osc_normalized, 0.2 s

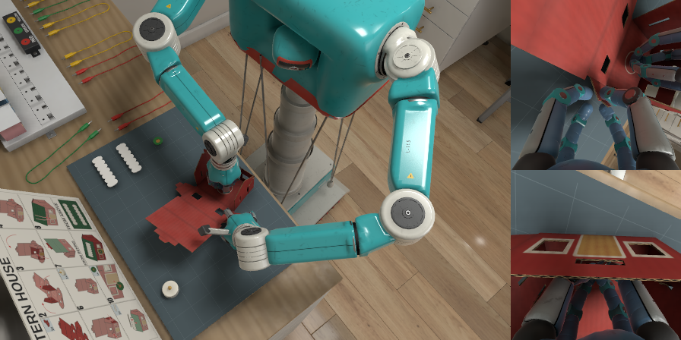R 398 83 22, 3 1 -100, 53 85 2, 0, tips 0 -4 123, 6 0 123, 0 4 123, -6 0 123. L 453 184 44, -27 -52 -81, 1 -84 54, 17, tips 0 16 124, 15 0 123, 0 -15 123, -15 0 123. Base. Camera 707 453 1017, -35 -31 -88, -71 71 4

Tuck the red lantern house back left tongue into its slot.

[0.000, 0.000, 0.000, 0.000, 0.000, 0.000, 1.00, 0.000, 0.000, 0.000, 0.000, 0.000, 0.000, 0.000, 0.000, 0.000, 0.000, 0.000, 0.000, -0.009, 0.011, 0.017, 0.087, 0.207, 0.293, 0.73, 0.000, 0.000, 0.000, 0.000, 0.000, 0.000, 0.000, 0.000, 0.000, 0.000, 0.000, 0.000, 0.000, 0.000, 0.000]
